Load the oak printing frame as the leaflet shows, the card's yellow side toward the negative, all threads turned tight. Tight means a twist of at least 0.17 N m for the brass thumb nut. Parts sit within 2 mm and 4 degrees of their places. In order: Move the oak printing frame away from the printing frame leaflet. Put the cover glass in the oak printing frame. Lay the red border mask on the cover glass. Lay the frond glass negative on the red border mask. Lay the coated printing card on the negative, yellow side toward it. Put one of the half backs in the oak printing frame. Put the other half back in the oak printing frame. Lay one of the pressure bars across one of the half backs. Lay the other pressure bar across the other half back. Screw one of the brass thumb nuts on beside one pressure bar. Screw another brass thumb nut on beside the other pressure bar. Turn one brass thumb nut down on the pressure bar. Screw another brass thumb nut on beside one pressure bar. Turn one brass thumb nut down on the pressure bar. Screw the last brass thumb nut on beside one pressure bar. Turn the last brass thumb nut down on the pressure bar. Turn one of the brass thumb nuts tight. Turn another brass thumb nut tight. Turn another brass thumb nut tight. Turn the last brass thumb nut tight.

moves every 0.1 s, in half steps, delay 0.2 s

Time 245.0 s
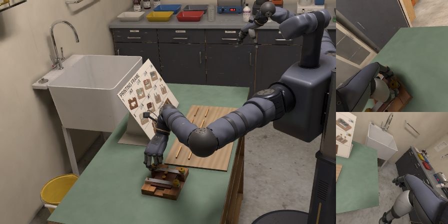C530 R592669707500600500434500576096t515488623i521606624m504606625r487607622l472604602e679659696 L468728542500600500557500582022t515472624i523434625m506436625r490459566l479461559e515668490

Li500504500m501500500
Li500502500m500499500
Lt500493499m500503499
Lt501488498i500503499m500506498r500500497l500500498
L500500500500522500500t501490498l501500497
L500500500500566500500t501490497i499505498m500506497r500500497
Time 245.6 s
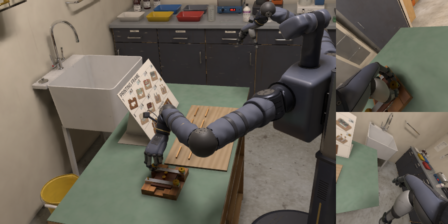C530 R592669707500600500434500576096t515488623i521606624m504606625r487607622l472604602e679659696 L468728542500600500557500582019t515472624i524438626m506438626r490459566l479461559e516668490

L500500500500600500500r500500497l501499498e565482431
L500500500500612500500t500489497r500500497l500500498
L502500501502610501500t500488497m499506498r500500497l500500498
L502498501502604501500t500486496i499506498r500500497l500500498
L502498501500596500500t500486496i499507498m500507497l500499498
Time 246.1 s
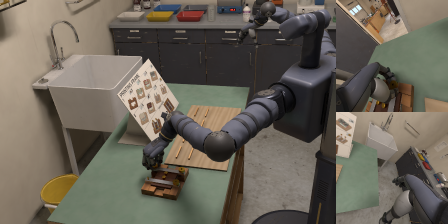C530 R592669707500600500434500576096t515488623i521606624m504606625r487607622l472604602e679660696 L468728542500600500598500522018t516471624i523438625m507439625r490460561l479460555e527665478

L501500498500582500500m500508497r500499497l500499498
L501500498502570501500
L501498498502566501500t499487496l500499499e509494496
L501498498502564501500r499499499l500499499
L499500498502564499500
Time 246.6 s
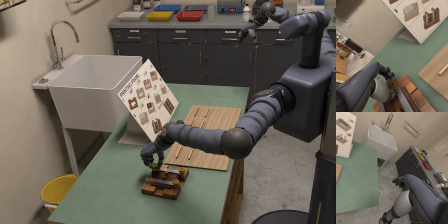C530 R592669707500600500434500576096t515488623i521606624m504606625r487607622l472604602e679659696 L469728542500600499584500446017t516470624i524437625m506439625r490459557l479459552e539658470

L499500498501562498500
L500498500500564500500
L500500500500576500500
L500500500501588498500
L500498500501598498500
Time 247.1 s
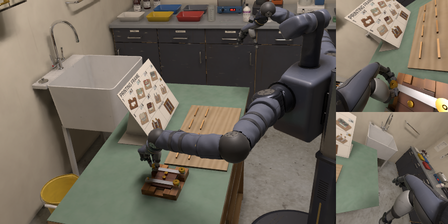C530 R592669707500600500434500576096t515488623i521606624m504606625r487607622l472604602e679659696 L469728541499600499538500408017t516470624i524437625m506439625r490458556l478458551e537662471

L500500500500608500500
L500500500500614500500
L500498500498614499500
L500500500498614499500
L500500500498614499500
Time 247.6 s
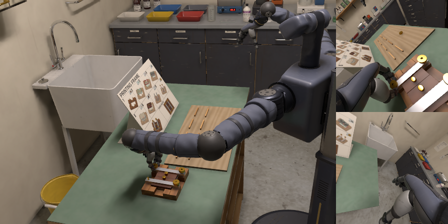C530 R592669707500600500434500576096t515488623i521606624m504606625r487607622l472604602e679659696 L468728541499600501445500416017t516470624i524437625m506439625r490458556l478458551e521667483

L500498500498614501500
L500500500498614501500t498487497r500499499e462500560
L500498500498590499500
L499498502498544499500
L500500500498512501500
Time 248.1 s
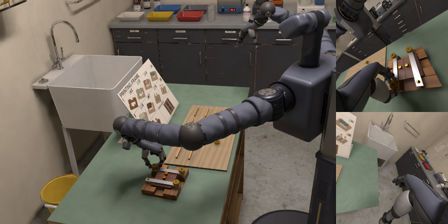C530 R592669707500600500434500576096t515488623i521606624m504606625r487607622l472604602e679659696 L469728542500600501400500505017t515470624i524438625m506439625r490458556l478458551e507670502

hold
hold
Lt500493498i500503499m500504498
L500498500498498499500t501500500i500499500m500501500
L500498500500496500500t500502500i500498500m500499500
L500500500500486500500t500503500i500497500m500497500
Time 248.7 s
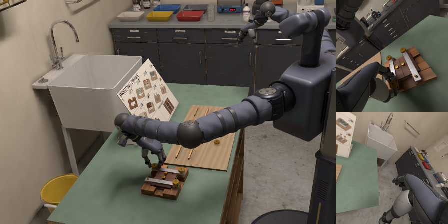C530 R592669707500600500434500576096t515488623i521606624m504606625r487607622l472604602e679659696 L468728542500600500401500516017t515470624i524438625m506438625r490457556l478458551e506670504

L500498500500448500500t500504500i500497500m500496500
L500496500500410500500t500505500i500494500m500492500r500501502l500501501
L501496498500390500500r500503503l501503503
L501498496502386501500r500502506l501502505
L501498498502386501500m500499500r500501504e560492421
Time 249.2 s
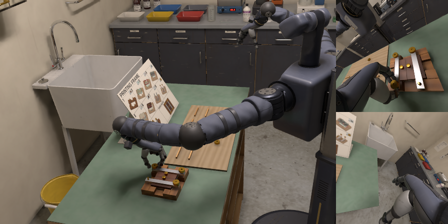C530 R592669707500600500434500576096t515488623i521606624m504606625r487607622l472604602e679659696 L468728542500600500402500479028t515475625i524433625m506433626r490458556l478459551e508669500

Re496506501 L500498500502386501500l500500502e570498420
L502498501502386501500r500500502l500500502
L502498501502388501500
L502500499502394501500r500500502l501500502e572484443
L502498499502400501500r500500502l501500502
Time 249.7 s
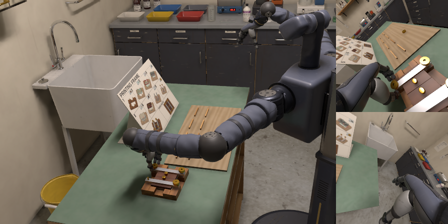C530 R592669707500600500434500576096t515488623i521606624m504606625r487607622l472604602e679660696 L468728542500600499470499405034t515478625i524430625m506429626r490460562l478461556e524668481

L502498501501412502500r500500502
L499500502501426502500r500500502l500500501
L499500502501434502500e524474488
L502500501502436501500
L502498501502436501500e507490498
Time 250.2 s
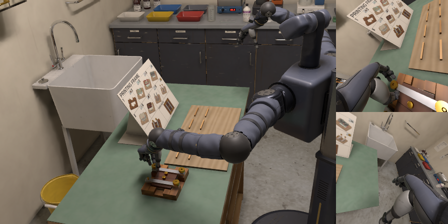C530 R592669707500600500434500576096t515488623i521606624m504606625r487607622l472604602e679659696 L468728541500600499553500416034t515478625i524430625m506429626r490460565l479461559e538661471

L502500501500434500500
L500500500500434500500
L498500501500428500500e478516511
L498498501500416500500
L498498501500406500500
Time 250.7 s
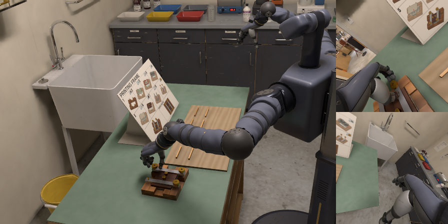C530 R592669707500600500434500576096t515488623i521606624m504606625r487607622l472604602e679659696 L469728541500600500592500461034t515478625i524430625m506429626r490460566l479461559e539658470

L499500502500396500500
L500502500500388500500
L500504500498386499500
L500506500499400498500
L501504502499442498500
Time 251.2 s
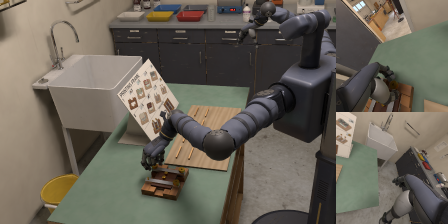C530 R592669707500600500434500576096t515488623i521606624m504606625r487607622l472604602e679660696 L468727542499600501588500548034t515478625i524430625m506429626r490460566l479461559e525665480

hold
hold
hold
hold
hold
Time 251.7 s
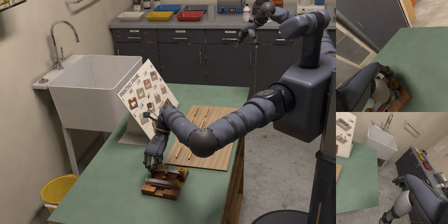C530 R592669707500600500434500576096t515488623i521606624m504606625r487607622l472604602e679660696 L469728542499600500557500582034t515478625i524430625m506429626r490460566l479461559e516669490

hold
hold
Lt500494500i500504500m500506499
hold
Lt500495500i500504500m500506500
Lt500495500i500504500m500505500
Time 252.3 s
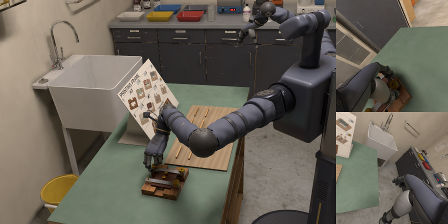C530 R592669707500600500434500576096t515488623i521606624m504606625r487607622l472604602e679660696 L469728542500600500557500582031t515476625i524430625m506430626r490460566l479461559e516669490

Lt500495500i500504500m500505500
Lt500500499i500504500m501500500
Lt500501499i500505500
Lt500493498i499502499m500504498
Lt501487498i499503499m499507498r500500497l500499498
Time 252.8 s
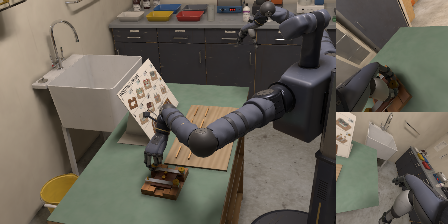C530 R592669707500600500434500576096t515488623i521606624m504606625r487607622l472604602e679660696 L469728542500600500557500582020t515471624i524437626m507436626r490460566l479461559e516669490

Lt501486497m499507498l501500497
L500500500500514500500i499504499r500500497l501499497
L501500498500556500500r500500497l501499498
L501500498500594500500i499505498r500500497l500500498
L501500498500610500500r500500497l500500498e576474430
L501500498500612500500t500486496i499506498m500507497r500499497l500500498
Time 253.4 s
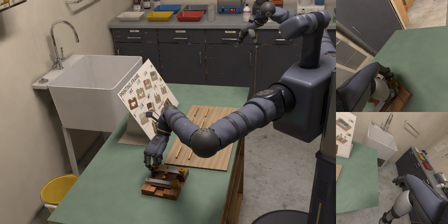C530 R592669707500600500434500576096t515488623i521606624m504606625r487607622l472604602e679660696 L469728542500600500571500570017t515469624i523437625m506437626r490460562l479460556e519667486

L500500500502606501500t500484495i499507498m500508497r500499497l500499498
L500500500502598501500l500499498
L500500500502586501500r500499498l500499498
L500500500502572501500
L500500500502564501500t499485495r500499499l500499499
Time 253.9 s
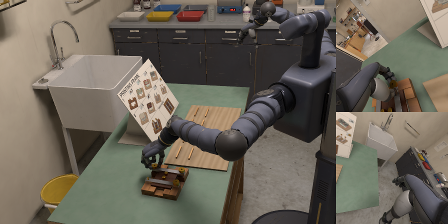C530 R592669707500600500434500576096t515488623i521606624m504606625r487607622l472604602e679659696 L469728541501600499598499480017t516469624i523437625m506437625r490459558l478459552e537660472

L498500499501564502500
L498500499499564502500e499514498
L498500499500562500500r499499499e489538501
L498500499500564500500e487544503
L500500500500572500500
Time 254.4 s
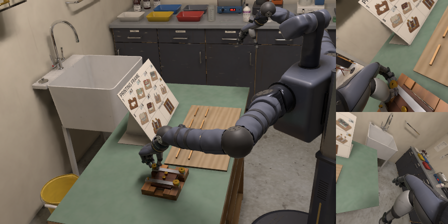C530 R592669707500600500434500576096t515488623i521606624m504606625r487607622l472604602e679659696 L469728541500600500567500426017t516469624i523437625m506437626r490458556l478458551e539657470

L499500502500586500500
L499500502500596500500
L499500502500606500500
L499500502498612499500
L499500502498616499500
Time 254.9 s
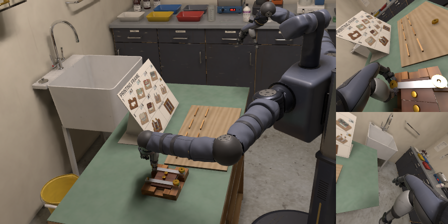C530 R592669707500600500434500576096t515488623i521606624m504606625r487607622l472604602e679659696 L469728541499600500501500400017t516469624i523437625m506438626r490457556l478458551e531666475

L499500502498616499500
L501500502496616499500
L502500501496616499500e446502574
L502500501496616499500
L500498500496600499500
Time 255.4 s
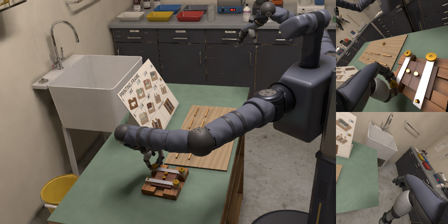C530 R592669707500600500434500576096t515488623i521606624m504606625r487607622l472604602e679659696 L468728541499600501414500450017t516469624i523437625m506438625r489457556l478458551e512669494

L500498500496558499500t498484495
hold
hold
hold
hold
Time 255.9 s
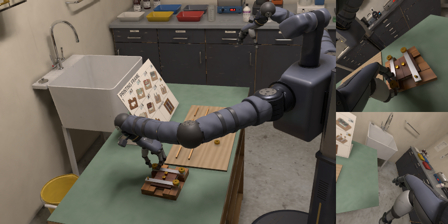C530 R592669707500600500435500576096t515488623i521606624m504606625r487607622l472604602e679659696 L468728542500600501401500515017t515469624i523437625m506437626r489457556l478458551e506670504

hold
L502498499
hold
hold
Lt500486496
Lt500494498i500503499m500503498
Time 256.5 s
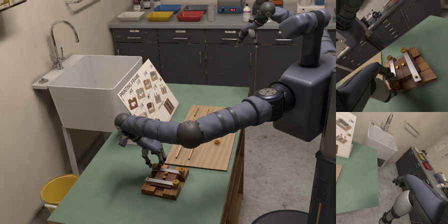C530 R592669707500600500434500576096t515488623i521606624m504606625r487607622l472604602e679659696 L468728542500600500401500515017t514469624i523437625m506437626r489457556l478458551e506670505

L501498498500496500500t500501500i500499500m500499500
L501498498500486500500t500501500i500498500m500498500
L501496498500450500500t500502500i500497500m500497500
L500494500500410500500t500503500i500496500m500496500
L501496498500390500500t501506500i500494500m500494500r500502502l500501501
L501498498502386501500i500496500r500502506l501502505
L501498498501386502500r500501504l500501503e562494420
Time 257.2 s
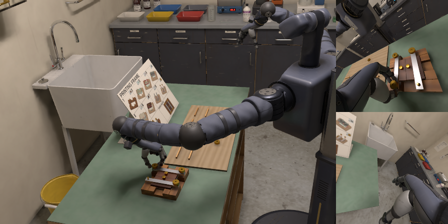C530 R592669707500600500434500576096t515488623i521606624m504606625r487607622l472604602e679659696 L468727542500600500402500479024t514472624i524434625m506433626r489457556l478458551e508669500

Re496506501 L502498501502386501500t500501500r500500503l501501505e571500418
L502498501502386501500m501500500r500499504l501501504
L500498500502388501500e578494428
L501500498502394501500r500500502l500500502
L502498501503400503500r500500502l500500501
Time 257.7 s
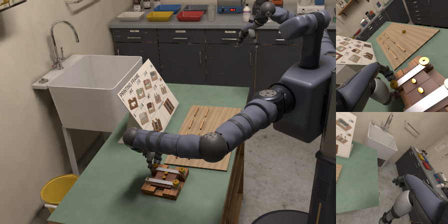C530 R592669707500600500434500576096t515488623i521606624m504606625r487607622l472604602e679660696 L468727541500600499470499405033t515477624i524430625m506429626r490459562l478460557e524668480

L501498502501412502500e550478468
L501498502502424501500r500501501
L499500502502432501500r500501501
L500500500501434502500e517476492
L501500502500434500500e507494496
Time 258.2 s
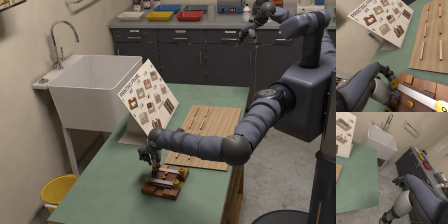C530 R592669707500600500434500576096t515488623i521606624m504606625r487607622l472604602e679659696 L469727541500600499554499416033t515478624i524430625m507429626r490459565l478461559e539663470

L501498502500434500500
L499500502500432500500
L498500499500422500500e476516512
L498500499500412500500
L500500500500404500500
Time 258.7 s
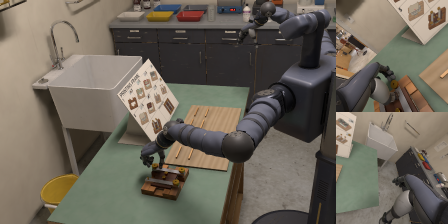C530 R592669707500600500434500576096t515488623i521606624m504606625r487607622l472604602e679660696 L469727541500600500593500463033t515478624i524430625m507429626r490460566l478461559e539661470

L499500502500394500500
L499500502500388500500
L499504502498386499500
L500506500497408497500
L502504501497452497500
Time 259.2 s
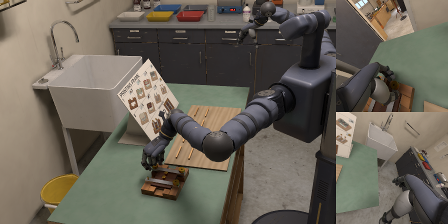C530 R592669707500600500434500576096t515488623i521606624m504606625r487607622l472604602e679660696 L469727541499600501586500551033t515478624i524430625m507429626r490460566l478461559e524666481

hold
hold
hold
hold
L499500502500500500500
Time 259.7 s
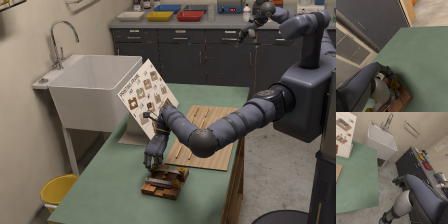C530 R592669707500600500434500576096t515488623i521606624m504606625r487607622l472604602e679660696 L469728541500600500557500582033t515478624i524430625m507429626r490460566l478461559e516669489

L500500500
hold
hold
hold
hold
hold
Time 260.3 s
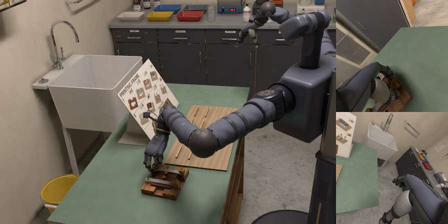C530 R592669707500600500434500576096t515488623i521606624m504606625r487607622l472604602e679660696 L469728541500600500557500582033t515478624i524430625m507429626r490460566l478461559e516669490

L500500500
hold
L499500502
hold
L500500500
Lt500496500i500502501m500504500
Lt500494500i500504501m500506500
Li500505500m500506500
Lt500495500i500507500m500506500
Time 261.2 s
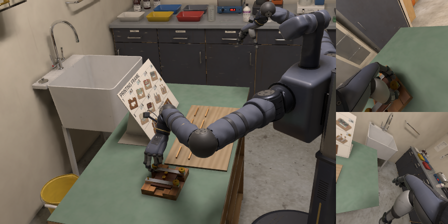C530 R592669707500600500434500576096t515488623i521606624m504606625r487607622l472604602e679660696 L469728542500600500557500582030t515475624i524431626m507431626r490460566l478461559e516669490

Lt500500499i500507500m500506500
Lt500501500i500506500m500506500
Lt500497499i500503499m500502499
Lt501490498i499504498m499503498r500500499l501500499
Lt502483496i499506498m499505497r500500497l501500497
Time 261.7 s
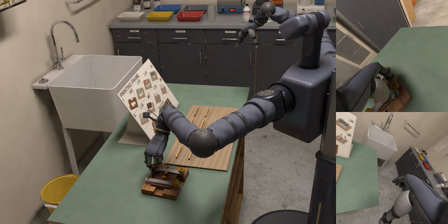C530 R592669707500600500434500576096t515488623i521606624m504606625r487607622l472604602e679660696 L468728541500600500557500582020t515474624i524439626m507439626r490460566l478461559e516669490

Lt502482495i499507498m499507497
L500500500500506500500i499508497r500500497l501500497
L500500500500542500500i498509497m500508497r500500497
L500500500500586500500l500500498
L500500500502608501500r500500497l500500498e575478425
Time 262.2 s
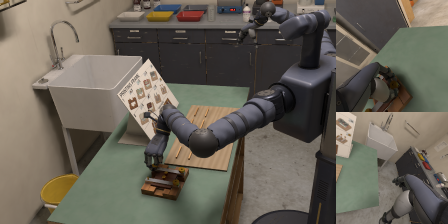C530 R592669707500600500434500576096t515488623i521606624m504606625r487607622l472604602e679660696 L469728542500600500562500579017t515471624i524439625m506439625r490460562l479461556e516669489

L501500498502612501500
L502500501500608500500t500484495m500507497r500499497l500499498
L502500501500600500500
L502500501502590501500
L501500498502576501500r500499499l500499499
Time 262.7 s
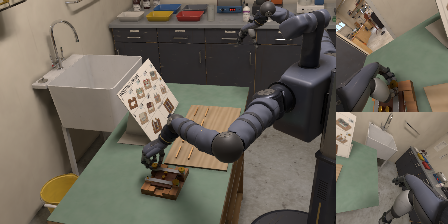C530 R592669707500600500434500576096t515488623i521606624m504606625r487607622l472604602e679660696 L469728542500600499600500493017t516470624i524439626m506439625r490460558l479460553e533663474

L501500498502568501500
L501500498502564501500e504496499
L499500498500564500500t499485496r500499499l500499499
L499500498501564498500
L499498498501564498500
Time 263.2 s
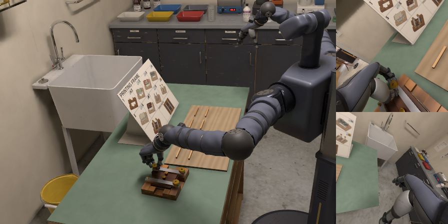C530 R592669707500600500435500576096t515488623i521606624m504606625r487607622l472604602e679660696 L469728542499600499573500431017t516470624i524439626m506439625r490459557l478459551e540659470

L500500500501572498500e476536510
L500500500501584498500
L500500500501594498500
L500500500500604500500
L500500500500612500500
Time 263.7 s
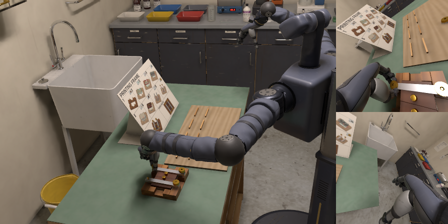C530 R592669707500600500434500576096t515488623i521606624m504606625r487607622l472604602e679659696 L469728541500600500512500401017t515470624i524439626m506439625r490458556l478458551e534665473

L500500500500614500500
L500500500498614499500
L499500502498614499500
L499500502496616499500
L501500498496616499500
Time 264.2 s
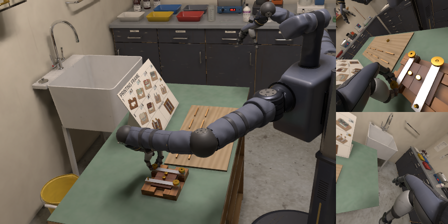C530 R592669707500600500434500576096t515488623i521606624m504606625r487607622l472604602e679659696 L468728542499600501421500439018t516471624i523437626m506439625r490458556l478458551e516668490

L501500496498604499500i499514495m500501500r499499499
L501498498498562499500t501492498i499512496m500501500
Lt503495498i499506498
Lt502497499m500503499
L498500499500500500500t502496499i500503500m500503499
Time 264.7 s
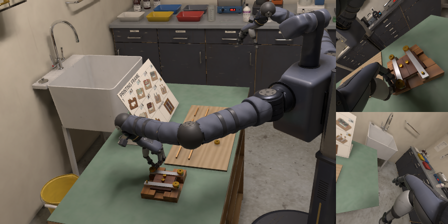C530 R592669707500600500434500576096t515488623i521606624m504606625r487607622l472604602e679659696 L469728542500600500401500516000t514458621i523446623m506446623r490457556l478458551e506670504

Lt501500501i500502500m500501500
L500500500t500504502i500501500m500499501
Li500501500r500500501
L500496500t500502501i500502500m500500501l501501501
L500484500e499488498
Re502498499 L500476500t500499500m500501500e500478500
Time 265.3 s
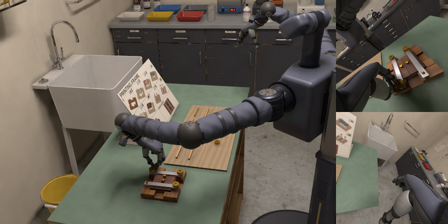C530 R592669707500600500434500576096t515488623i521606624m504606625r487607622l472604602e679659696 L469728542500600500401500516000t515460622i523446624m506446624r490457556l478458551e506670504

L500476500t500497499i500503499m500502499e502480501
L500482500t501495499i500503499m500503499e501486502
Lt500502502i501500501m500501501r500502509l501502508e501490502
Lt500501502i500501501m500502502
Lt500499501i500502501l500501506
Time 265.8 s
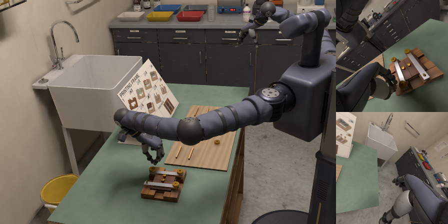C530 R592669707500600500435500576096t515488623i521606624m504606625r487607622l472604602e679659696 L468723542500600500401500516000t515458623i523448624m506448624r490458557l478459552e506666504

Li500501500m500499500
Lt500494498i499503499m500503498
L500496500t501488496i498506498m499506497r500500497l500500497
Ll501500497
Lt500497499i500502499m500502499r500500497l501499497
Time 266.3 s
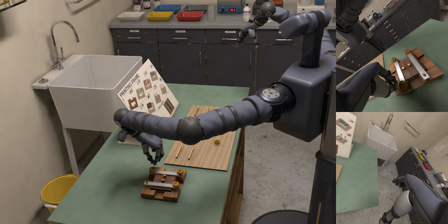C530 R592669707500600500434500576096t515488623i521606624m504606625r487607622l472604602e679659696 L468723542500600500401500516000t515458624i524449625m506449625r490459565l478461559e506666504

Lr500500497l501499498
Ll500500498
Lr500499498l500500499
L502496501500492500500t500499499i499500500m500499500
L501490498500480500500t500507500i501492501m500491501r500500502l500500502
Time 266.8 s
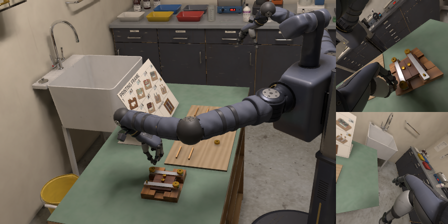C530 R592669707500600500434500576096t515488623i521606624m504606625r487607622l472604602e679659696 L468722542500600500401500516000t515458624i524449625m506450625r490459561l479460555e506666504

L499488498500458500500t500516501i501486501m501483501r500499503l500500503
L499494498500434500500t500519501i500483500m500481500r500500504l500500503
L499498496500416500500i499486499r500500502
L500500494500404500500r500500502l500500501
L500500494502400501500r500501501l500500501
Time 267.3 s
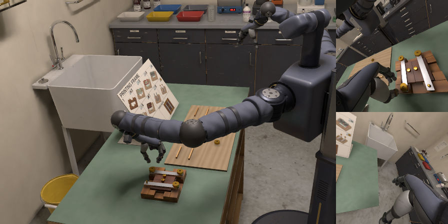C530 R592669707500600500434500576096t515488623i521606624m504606625r487607622l472604602e679659696 L468721541500600500403500477027t515475625i524434626m507431625r490459564l478460558e508666501

L499498496502400501500r500501501
L499498496502398501500r500501501l501501501e565522431
L499500496502398501500
L499500498502398501500e574526438
L499498498500400500500
